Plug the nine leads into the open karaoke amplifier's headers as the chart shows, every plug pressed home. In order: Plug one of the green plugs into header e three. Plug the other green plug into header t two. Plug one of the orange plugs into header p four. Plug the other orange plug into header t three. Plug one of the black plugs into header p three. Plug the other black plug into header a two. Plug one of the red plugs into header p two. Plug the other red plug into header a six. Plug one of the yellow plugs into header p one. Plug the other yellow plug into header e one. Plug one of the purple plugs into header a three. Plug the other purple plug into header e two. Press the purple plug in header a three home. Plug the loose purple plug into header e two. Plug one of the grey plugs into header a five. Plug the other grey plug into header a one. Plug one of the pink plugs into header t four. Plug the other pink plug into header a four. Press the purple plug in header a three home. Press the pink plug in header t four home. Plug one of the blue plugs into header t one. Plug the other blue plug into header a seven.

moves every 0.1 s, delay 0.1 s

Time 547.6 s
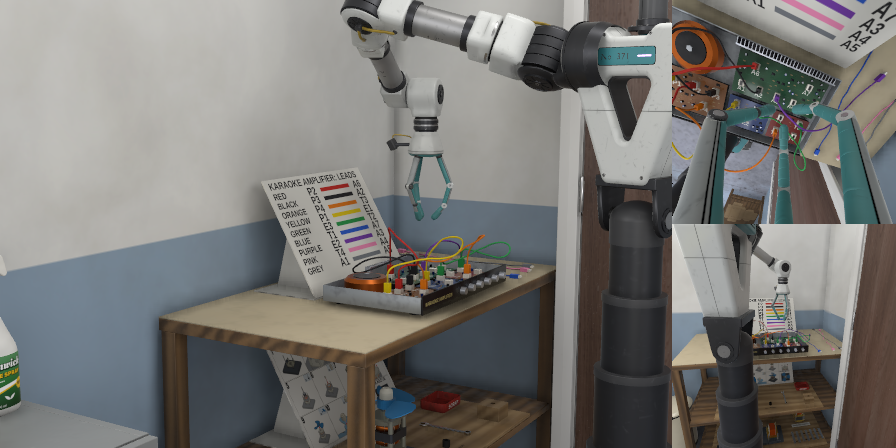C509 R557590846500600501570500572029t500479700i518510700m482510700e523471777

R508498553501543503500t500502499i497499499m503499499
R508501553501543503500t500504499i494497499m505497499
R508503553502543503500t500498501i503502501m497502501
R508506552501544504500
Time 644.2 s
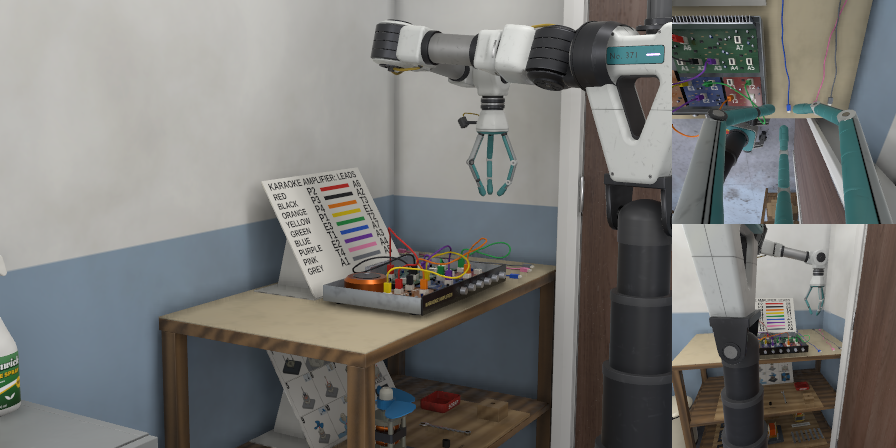C509 R601579871500600500590500544032t500478700i519511699m480511700e539489808

B491489497
hold
hold
hold
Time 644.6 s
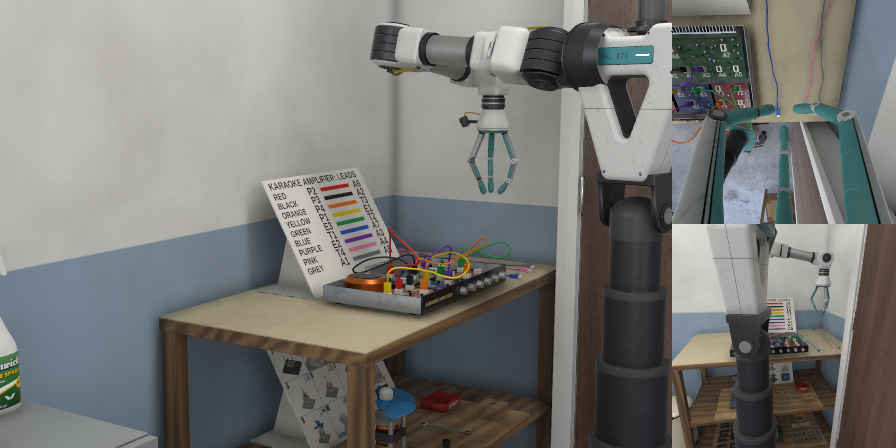C509 R603579879500600500590500543032t500478700i519511699m480511700e540489817

hold
hold
R501502503500492499500t500502500i499500500m501500500 B500500500
R504504504500484499500t500502499i498499499m502499499
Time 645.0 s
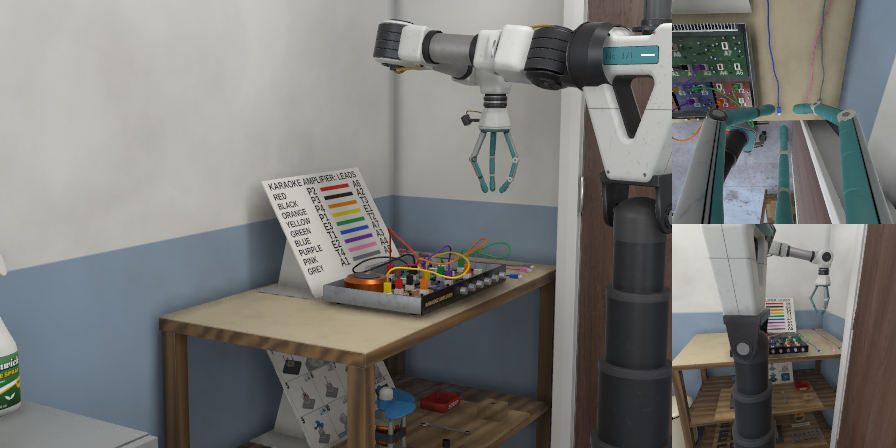C509 R604578877500600501590500543032t500478700i519511699m480511700e540489817

R509506505499474499500t500506498i493496498m508496498
R512508507498466499500t500501500i499500500m501500500
R514509509498459499500t500504499i496498499m504498499
R515511510498455499500t500499501i501501501m498501501
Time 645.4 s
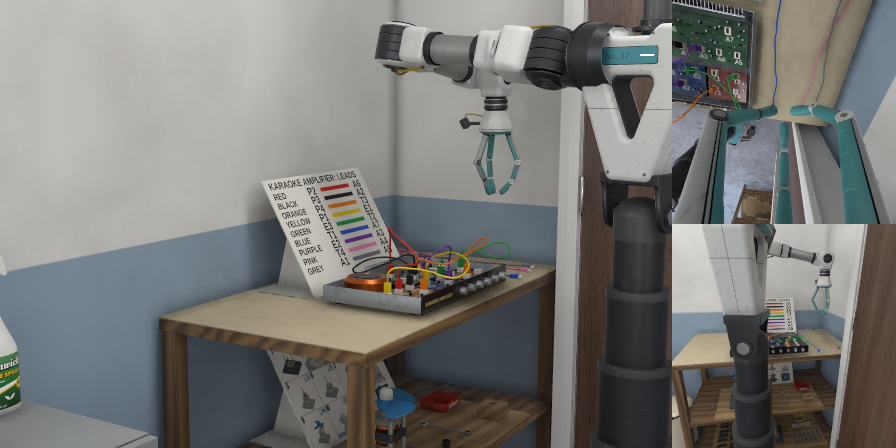C509 R605580879501600500578499563022t500482698i515509698m485509698e541490819

R516511510498453499500t500502500i497498500m503498500
R517512510498452499500t500498501i502501501m498501501
R517513510497452499500
R518514510497452499500
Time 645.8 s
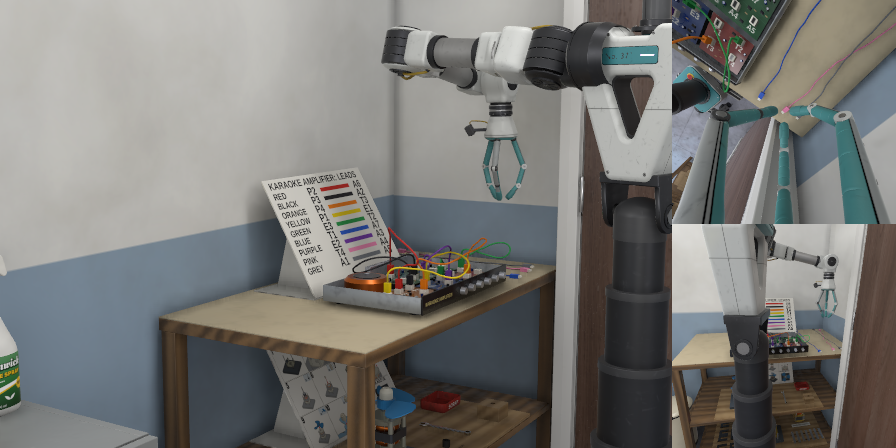C509 R610584883503600498537501593021t500483699i514508699m486509699e545492823

R518515510496452499500
R519517511496452499500
R520519512496452499500
R521522512496452500500
